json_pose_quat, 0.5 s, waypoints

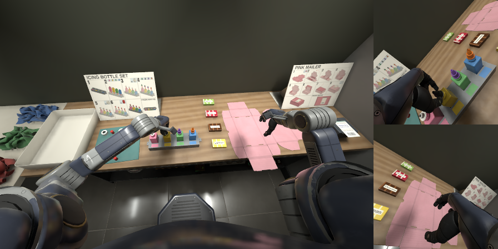R 410 -402 217, 0 0 -100, 97 -26 0, 68, tips 15 5 125, 24 88 125, 6 89 125, -10 41 66, -21 39 60. L 473 81 133, 0 0 -100, -95 30 0, 9, tips 15 -30 124, 16 -63 125, 7 -45 63, -10 -43 56, -22 -41 51. Base. Camera 105 -6 711, 57 -4 -82, -7 -100 0
{"right": {"position": [0.410, -0.402, 0.217], "rotation": [0.001, 0.793, 0.609, 0.001], "gripper": 0.068, "thumb": [0.015, 0.005, 0.125], "index": [0.024, 0.088, 0.125], "middle": [0.006, 0.089, 0.125], "ring": [-0.010, 0.041, 0.066], "little": [-0.021, 0.039, 0.060]}, "left": {"position": [0.473, 0.081, 0.133], "rotation": [0.000, -0.590, 0.807, 0.001], "gripper": 0.009, "thumb": [0.015, -0.030, 0.124], "index": [0.016, -0.063, 0.125], "middle": [0.007, -0.045, 0.063], "ring": [-0.010, -0.043, 0.056], "little": [-0.022, -0.041, 0.051]}, "base": [0.000, 0.000, 0.000]}

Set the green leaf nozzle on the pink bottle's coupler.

{"right": {"rotation": [0.000, 0.791, 0.612, -0.003], "gripper": 0.069, "thumb": [0.015, 0.006, 0.124], "index": [0.024, 0.089, 0.125], "middle": [0.006, 0.088, 0.125]}, "left": {"position": [0.476, 0.117, 0.167], "rotation": [0.000, -0.588, 0.809, 0.001], "gripper": 0.017, "thumb": [0.015, -0.024, 0.124], "index": [0.015, -0.069, 0.125], "middle": [0.007, -0.044, 0.073], "ring": [-0.010, -0.041, 0.061], "little": [-0.021, -0.039, 0.055]}}
